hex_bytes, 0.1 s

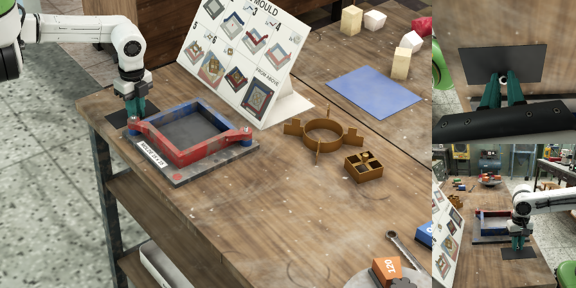R -229 1147 1540, 0 100 0, 73 0 69, 16. Base. Camera 1164, -1 63 77, 100 1 0

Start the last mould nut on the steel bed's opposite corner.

8018027928017FE772FFE800800800
